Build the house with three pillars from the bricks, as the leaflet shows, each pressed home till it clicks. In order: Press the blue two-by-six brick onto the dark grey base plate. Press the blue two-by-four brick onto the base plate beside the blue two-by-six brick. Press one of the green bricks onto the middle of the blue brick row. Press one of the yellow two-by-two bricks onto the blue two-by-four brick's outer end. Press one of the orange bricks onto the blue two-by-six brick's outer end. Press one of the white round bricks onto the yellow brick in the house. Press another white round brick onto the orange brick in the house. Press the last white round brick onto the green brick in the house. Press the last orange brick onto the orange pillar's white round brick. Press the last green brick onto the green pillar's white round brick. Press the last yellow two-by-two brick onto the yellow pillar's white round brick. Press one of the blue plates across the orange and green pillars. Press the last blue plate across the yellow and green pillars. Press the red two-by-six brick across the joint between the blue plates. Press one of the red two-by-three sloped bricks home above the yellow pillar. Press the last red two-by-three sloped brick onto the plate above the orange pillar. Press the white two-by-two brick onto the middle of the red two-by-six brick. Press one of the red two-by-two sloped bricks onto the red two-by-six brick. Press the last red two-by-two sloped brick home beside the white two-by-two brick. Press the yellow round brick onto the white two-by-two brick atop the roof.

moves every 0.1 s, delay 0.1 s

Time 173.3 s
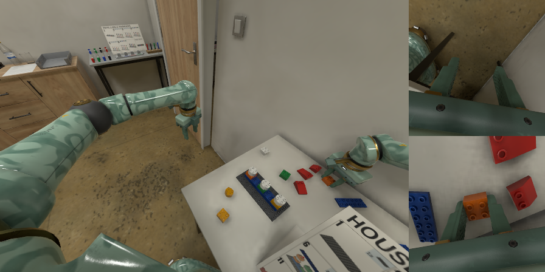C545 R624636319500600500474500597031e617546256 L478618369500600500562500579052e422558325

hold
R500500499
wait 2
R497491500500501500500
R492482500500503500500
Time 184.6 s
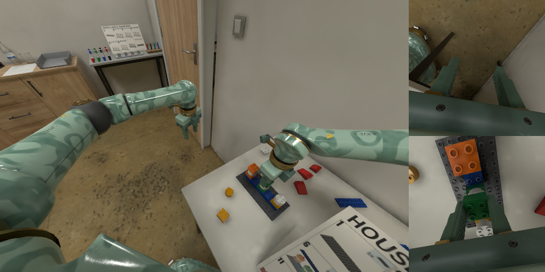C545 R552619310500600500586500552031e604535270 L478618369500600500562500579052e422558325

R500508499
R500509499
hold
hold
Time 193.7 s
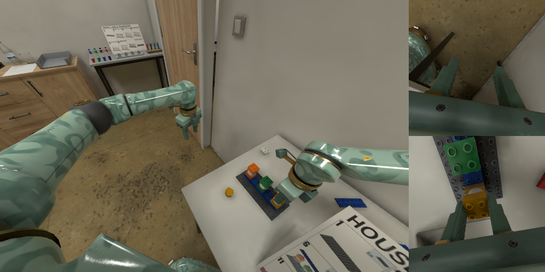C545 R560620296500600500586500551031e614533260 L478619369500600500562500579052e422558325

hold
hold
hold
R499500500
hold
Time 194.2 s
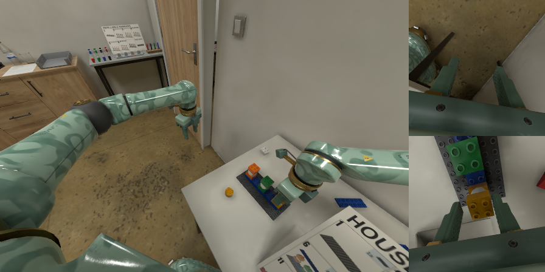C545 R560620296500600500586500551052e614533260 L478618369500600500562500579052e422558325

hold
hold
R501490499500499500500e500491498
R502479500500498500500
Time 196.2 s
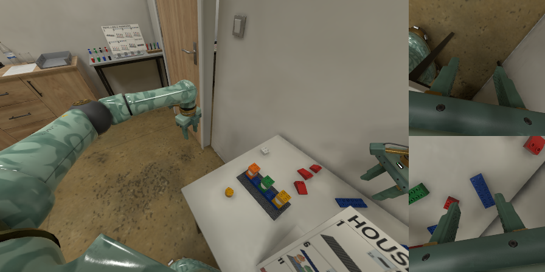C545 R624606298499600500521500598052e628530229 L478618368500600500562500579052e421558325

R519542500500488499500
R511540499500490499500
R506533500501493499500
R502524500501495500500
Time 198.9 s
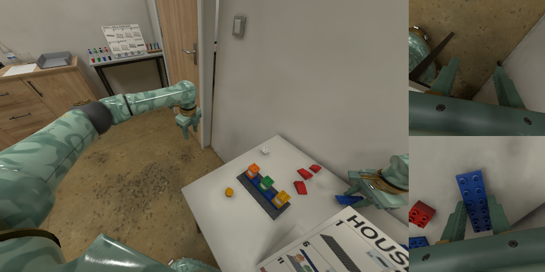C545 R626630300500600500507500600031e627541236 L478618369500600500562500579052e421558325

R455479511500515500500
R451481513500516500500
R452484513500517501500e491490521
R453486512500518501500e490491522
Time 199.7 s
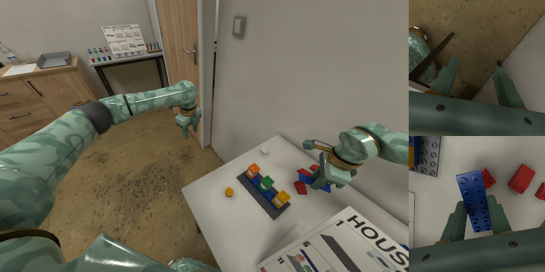C545 R590616309501600500550500587031e621535250 L478618369500600500562500579052e421558325

R452490512500518501500
R451491512500518501500
R450491512501517500500
R453492512501515500500
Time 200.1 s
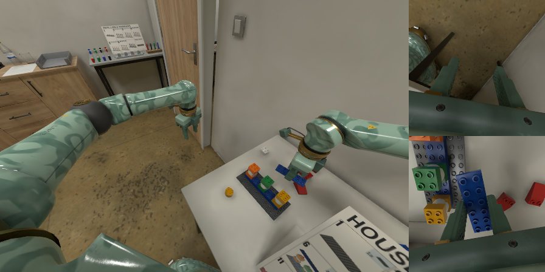C545 R567612315500600499573501568031e610535265 L478618369500600500562500579052e421558325

R458495510500512501500
R465498508500509501500
R473500507500507500500
R482502505501505500500
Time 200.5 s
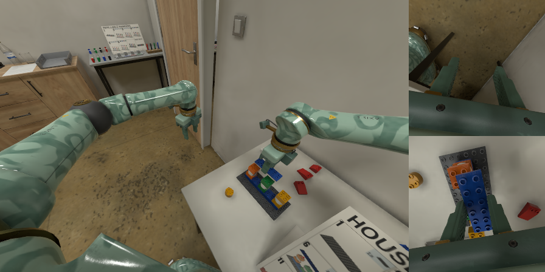C545 R551610319500600499583501556031e602536272 L478618369500600500562500579052e422558325

R489504502501503500500
R495503500
R499501500
hold
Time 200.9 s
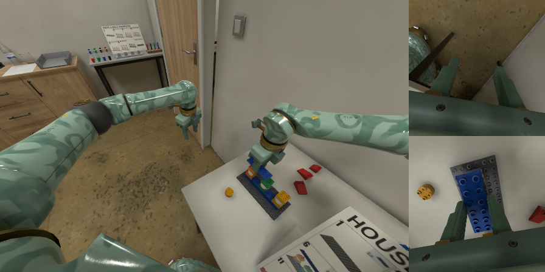C545 R546611320500600499586500552031e598537275 L478618369500600500562500579052e422558325

hold
R501504499500498500500
R501507499500497500500
R501507500
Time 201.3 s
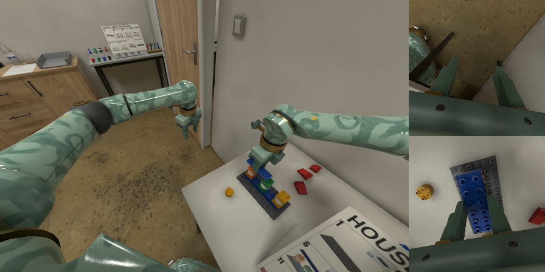C545 R546613320500600499585500553031e598538275 L478618369500600500562500579052e422558325

R501505500
R500503499
R500502499
R500502499
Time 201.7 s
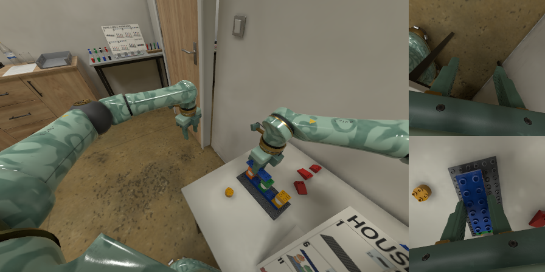C545 R546615320500600499584500554031e598539275 L478618369500600500562500579052e422558325

R500502499
R500504500
R500507500
R500509499
R500511499
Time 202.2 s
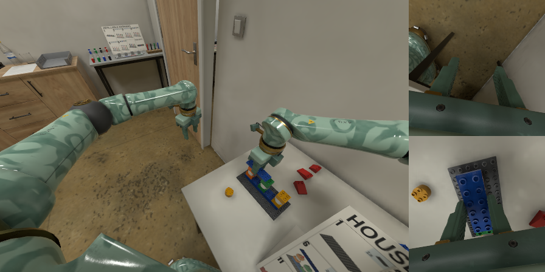C545 R546616321500600500584500554031e598540276 L478618369500600500562500579052e422558325

hold
hold
R500504499
R500500499
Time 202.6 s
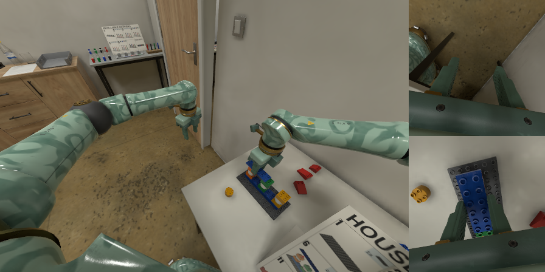C545 R546616321500600500584500554031e598540276 L478618369500600500562500579052e422558325

R500499499
R500499499499500500521
hold
hold
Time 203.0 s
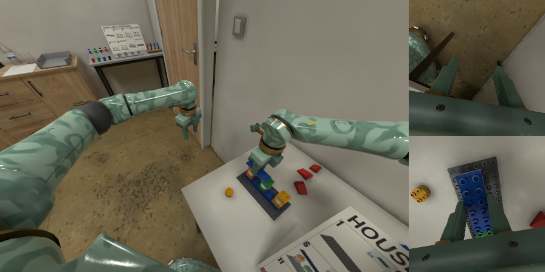C545 R546616320500600499584500554052e598540275 L478618369500600500562500579052e422558325

hold
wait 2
R501491500
R506483500
R518480498500501500500
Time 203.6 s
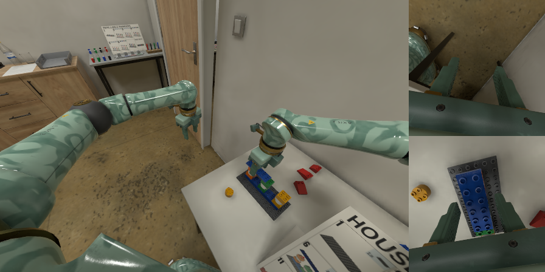C545 R546615320500600499584501554052e598539275 L478618369500600500562500579052e421558325

R530484497500503500500
R541494496500505500500
R548504496500505500500
R551511495500505500500
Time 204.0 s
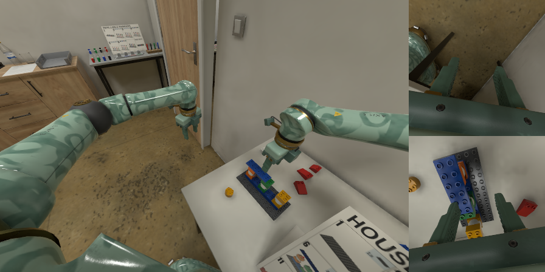C545 R560609319500600499587501550052e608535266 L478618369500600500562500579052e422558325

R550514494500506500500
R547518491501506499500
R543521489501506499500
R535525487500505500500
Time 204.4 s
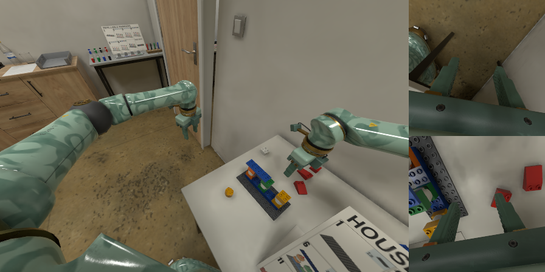C545 R579615317500600500590500543052e615538259 L478618369500600500562500579052e421558325

R526526487500504500500
R515524490
R507519495500501499500
R502511498500501499500
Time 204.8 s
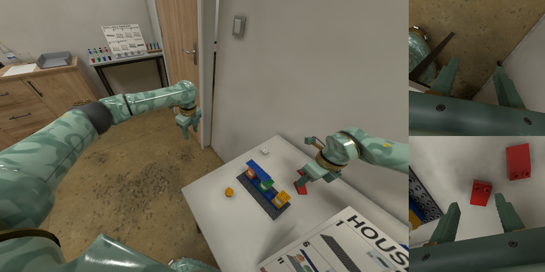C545 R591626312500600500593500538052e620545252 L478618369500600500562500579052e421558325

hold
hold
hold
B501500497
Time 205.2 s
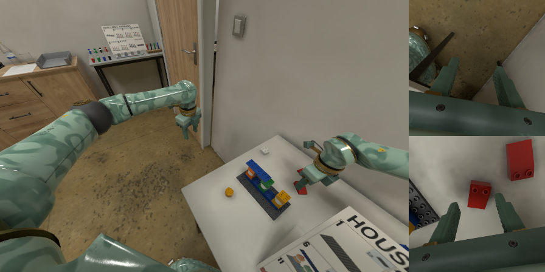C545 R591628312500600500593500537052e620545252 L478618369500600500562500579052e421558325

B503499487
B506497472
B510495458
B513493446
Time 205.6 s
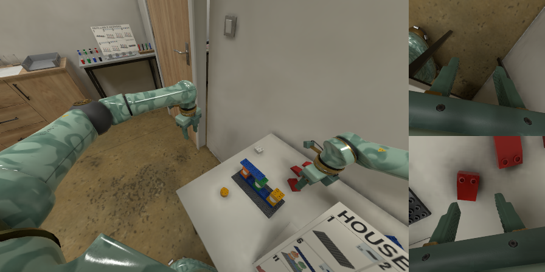C545 R591628312501600500593500537052e619545254 L478618369500600500562500579052e420558323

B514492436
B516491429
B517490426
B516490427
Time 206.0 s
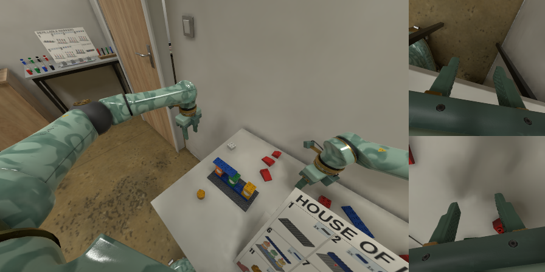C545 R591628312500600500593500537052e620545252 L478618369500600500562500579052e422558325

B515491430
B514492437
B512494448
B509495461
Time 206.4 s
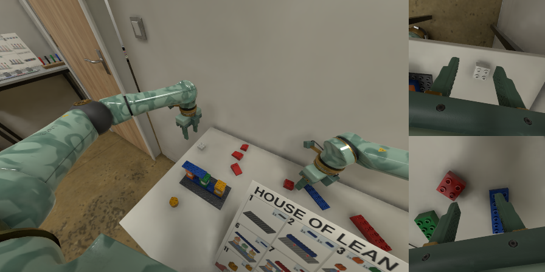C545 R591628312500600500593500537052e618545254 L478618369500600500562500579052e419558323

B506497473
B503499488
hold
hold
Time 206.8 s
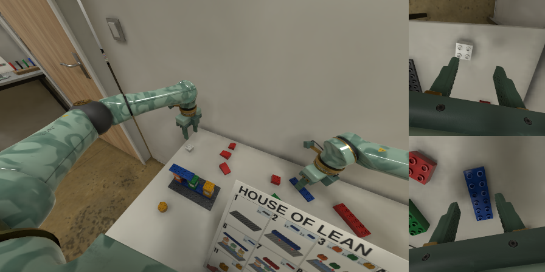C545 R591628312500600500593500537052e619545252 L478618369500600500562500579052e421558325

hold
hold
R503506498
R506512497
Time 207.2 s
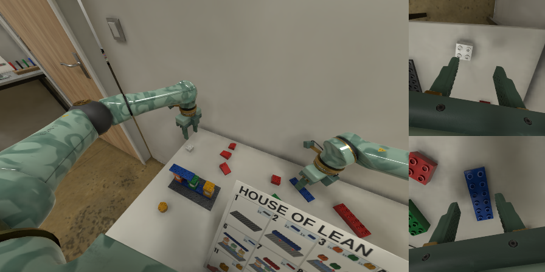C545 R591629312500600500593500537052e619545252 L478618369500600500562500579052e421558325

R505516498500501500500
R502516499
R500512499
R499508499
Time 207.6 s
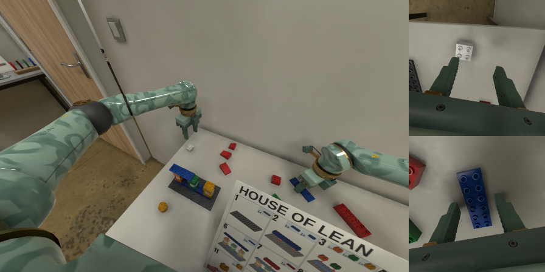C545 R593635311500600499593500536052e619548252 L478618369500600500562500579052e421558325

hold
hold
R500499500500500500460
R500499500500500500460
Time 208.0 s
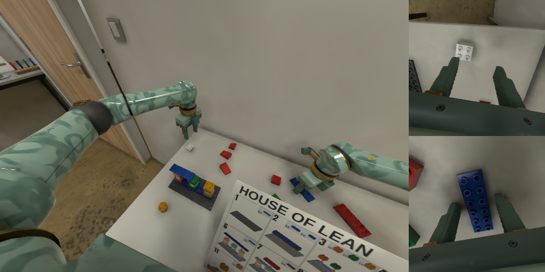C545 R593637311500600500593500536048e619550252 L478618369500600500562500579052e421558325

R500500499500500500468
hold
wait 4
R501500499
hold
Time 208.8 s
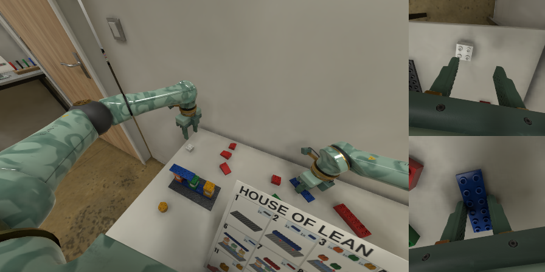C545 R593637311500600500593500536031e619550252 L478618369500600500562500579052e422558325

hold
hold
R498491500
R494482501500499500500
R485475504500497500500
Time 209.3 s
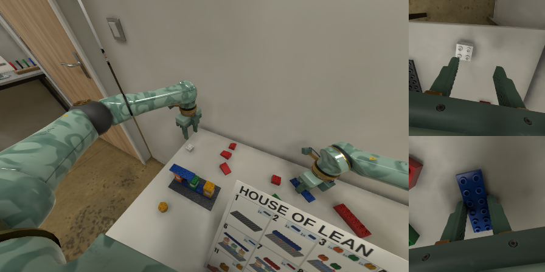C545 R592634311500600500593500536031e619548252 L478618369500600500562500579052e421558325

R475474507500495500500
R464476510500493500500
R456480511500491500500
R453484511500490500500
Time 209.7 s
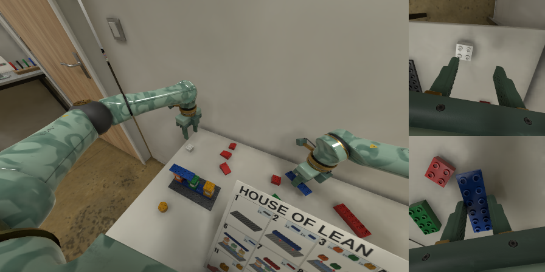C545 R583625314500600500590500543031e617544256 L478618369500600500562500579052e421558325

R452487511500489501500
R450489510500489501500
R450489508500489500500
R450489504500488500500
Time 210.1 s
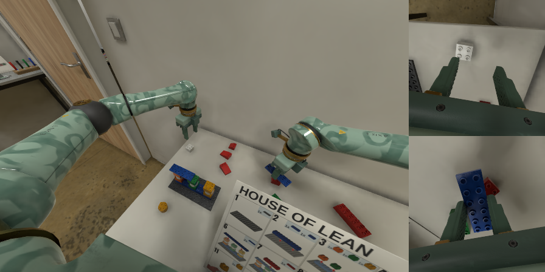C545 R562620319500600500583500556031e608542267 L478618369500600500562500579052e421558325

R450490501500488501500
R450490497500488501500
R451489493500489500500
R451489490500489500500
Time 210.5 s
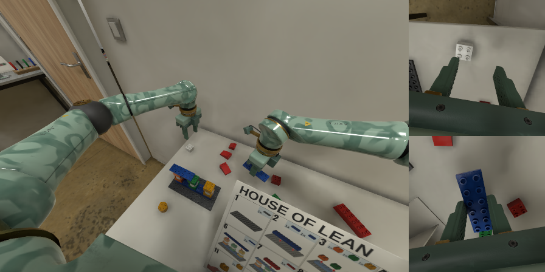C545 R538615319500600500570500572031e592539279 L478618369500600500562500579052e422558325

R451490487500489500500
R451490484500489501500
R453491483500489501500
R457493483500491500500
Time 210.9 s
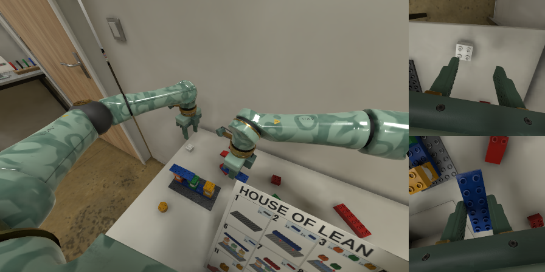C545 R518611313500600500557500582031e579537285 L478618369500600500562500579052e422558325

R461495485499493500500
R467499487499494501500
R474502490500495501500
R484505493
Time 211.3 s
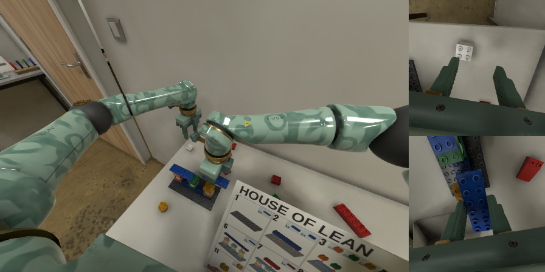C545 R504609308501600499549501587031e570537288 L478618369500600500562500579052e422558325

R491506496500498500500
R496504498500499500500
hold
hold
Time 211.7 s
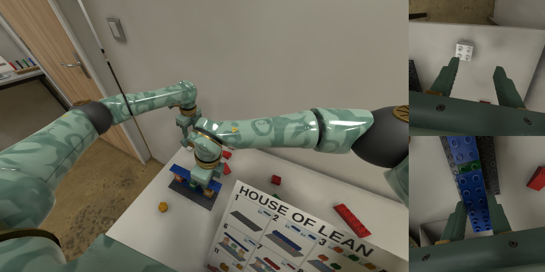C545 R499611306500600499546501589031e566539289 L478618369500600500562500579052e422558325

hold
R498504501
R496508502
R495508502
R497505501
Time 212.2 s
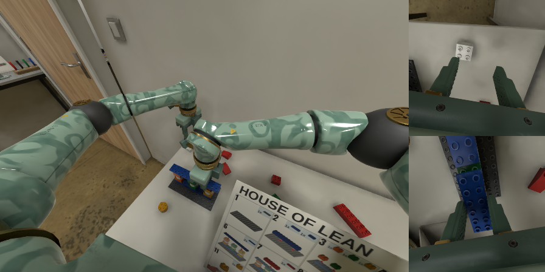C545 R498613306500600499546501589031e565540289 L478618369500600500562500579052e422558325

R498503500
R499502500
R500502499
R500503499
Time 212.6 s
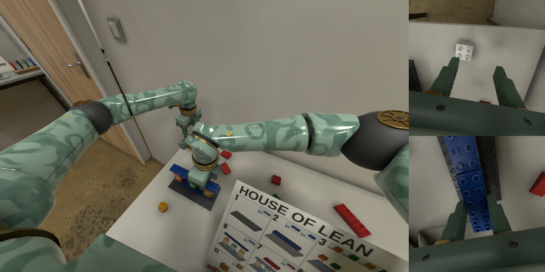C545 R497615307500600499546501589031e564541289 L478618369500600500562500579052e422558325

R500505499500500500500
R500507499
R500509499
R500511499
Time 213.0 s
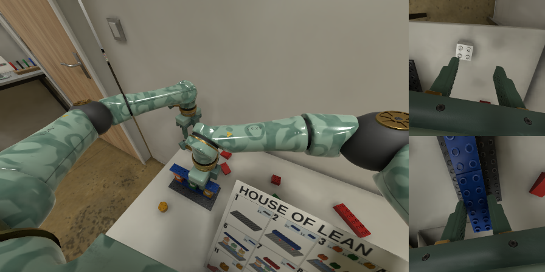C545 R497616307500600500546500589031e564542289 L478618369500600500562500579052e422558325

hold
hold
hold
R501504499
R501500499
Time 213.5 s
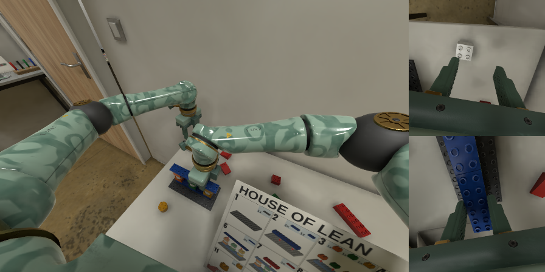C545 R497616307500600500546500589031e564542289 L478618369500600500562500579052e422558325

hold
R500500499500500500521
R500500499
hold
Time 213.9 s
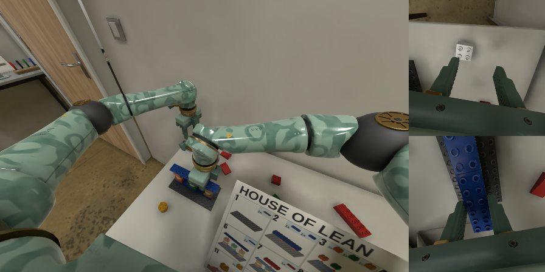C545 R497616307500600500546500589048e564542289 L478618369500600500562500579052e421558325

hold
hold
hold
R501490502
R502481506500501500500
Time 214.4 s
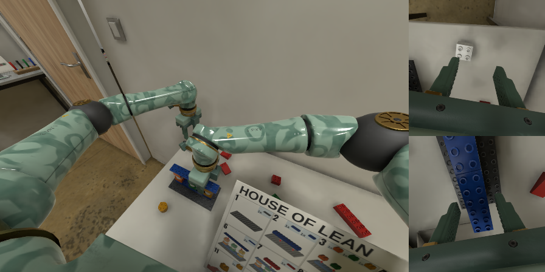C545 R497615307500600500546500589052e564541289 L478618369500600500562500579052e422558325

R507480517500503500500
R514487530500505500500
R522499537500506500500
R531509536500507500500
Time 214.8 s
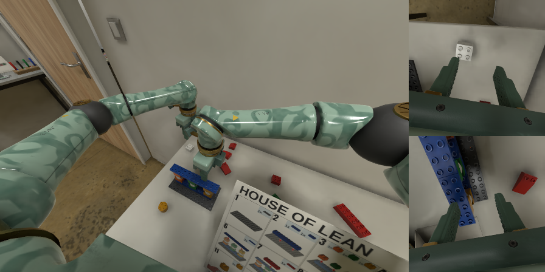C545 R501609316500600499551501586052e565537289 L478618369500600500562500579052e422558325

R542513522500509500500
R551511505501509500500
R554509494501509500500
R554507488500510499500
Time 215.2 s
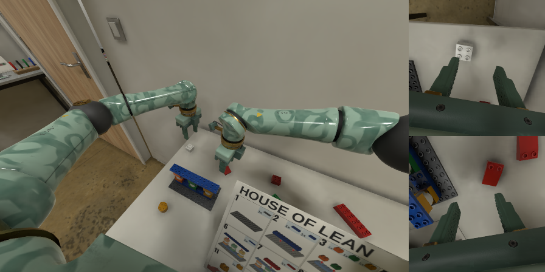C545 R520614324500600500561501579052e575540286 L478618369500600500562500579052e421558325

R554507484500510499500
R554506482500510500500
R553505480499510500500
R552504479499511500500
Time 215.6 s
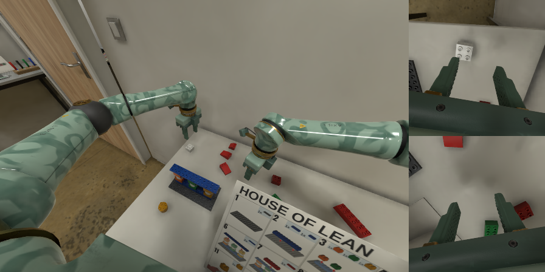C545 R543617317500600500572500569052e595540277 L478618369500600500562500579052e421558325

R552504478500511500500
R552504477500511499500
R552504477499510499500
R552505477499510500500
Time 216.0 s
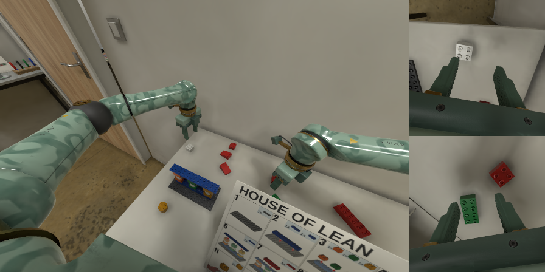C545 R568619307500600500583500555052e616540258 L478618369500600500562500579052e421558325

R551505477500510500500
R551504477500510499500
R551505476499510499500
R551506477499509500500
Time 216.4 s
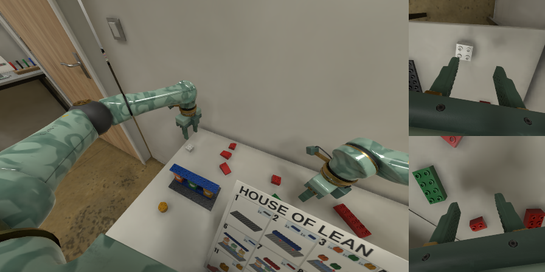C545 R587621298500600500590500544052e624540244 L478618369500600500562500579052e421558325

R551507477500509500500
R550507477500508499500
R546508479500507499500
R540509482500506499500
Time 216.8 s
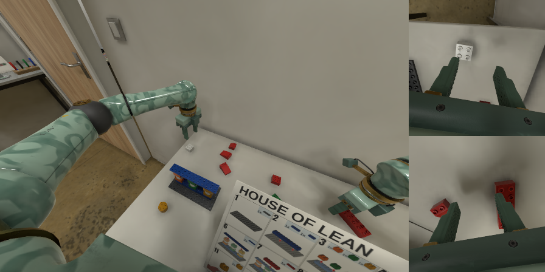C545 R609624289499600500595500532052e629542227 L478618369500600500562500579052e421558325

R530510486500504499500
R519509491500503499500
R510506495
hold
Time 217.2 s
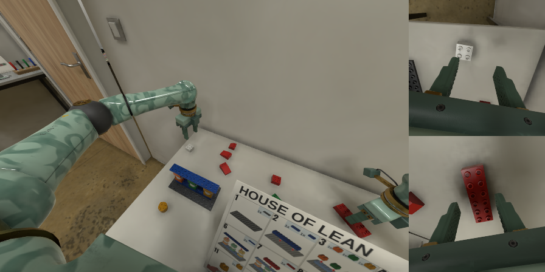C545 R620628284500600500596500526052e631544219 L478618369500600500562500579052e421558325

hold
hold
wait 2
R499499501
hold
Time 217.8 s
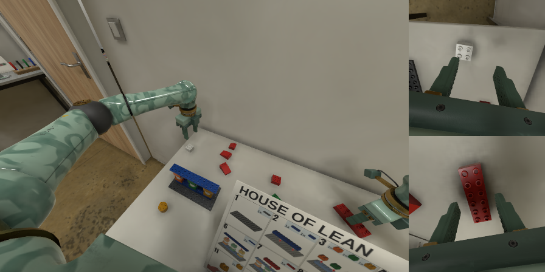C545 R620628284500600500596500526052e631544219 L478618369500600500562500579052e421558325

hold
hold
R500510500
R500519501e499504509
R500517501e499503509
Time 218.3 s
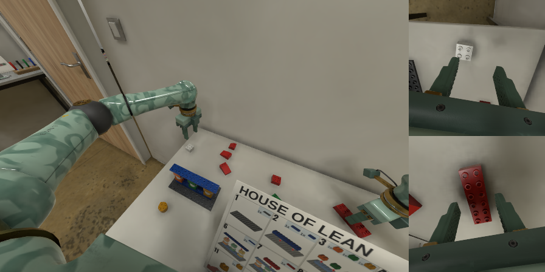C545 R620630284500600500596500526052e631544220 L478618369500600500562500579052e422558325

R500509500
R500503499
R500500500500500500500
hold
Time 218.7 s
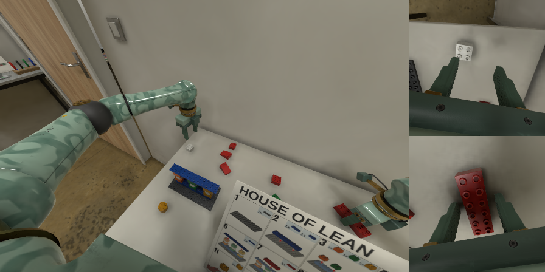C545 R620635284500600500597500526052e630545222 L478618369500600500562500579052e421558325

R500500500500500500460
R500500499500500500460
R500499499500500500460
R499499499500500500490
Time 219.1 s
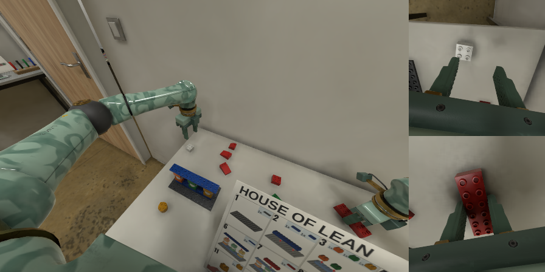C545 R620635285500600500597500526031e630545222 L478618369500600500562500579052e421558325

R499499500500500500490
R500499500500500500490
hold
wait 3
R497491501
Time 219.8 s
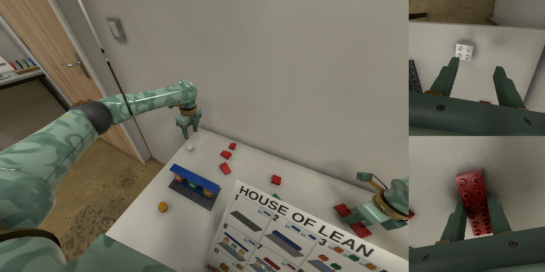C545 R620635285500600500597500526031e630545222 L478618369500600500562500579052e421558325

R492482503500499500500
R482477507500497500500
R472476512500495500500
R463478517500494500500
